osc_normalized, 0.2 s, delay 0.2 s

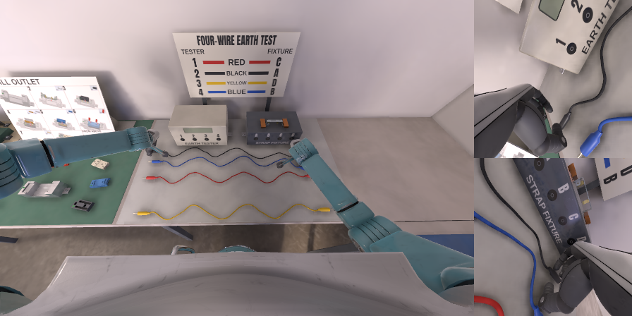R 524 -283 0, -1 -41 -91, 100 -3 0, 17, tips 17 24 106, 17 69 108, 6 43 74. L 561 372 28, 1 41 -91, -100 1 0, 15, tips 17 -26 107, 17 -68 107, 7 -43 74. Base. Head -1 56. Camera 126 -1 588, 56 -1 -83, -1 -100 0

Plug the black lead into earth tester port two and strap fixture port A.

[0.007, -0.002, -0.021, -0.001, 0.001, 0.011, 0.80, 0.006, 0.013, 0.000, 0.006, -0.013, 0.000, 0.000, 0.000, 0.000, 0.000, -0.005, -0.069, 0.000, 0.000, 0.000, 0.75, 0.000, -0.019, 0.000, 0.000, 0.013, 0.006, 0.000, 0.000, 0.000, 0.000, 0.000, 0.000, 0.000, 0.000]
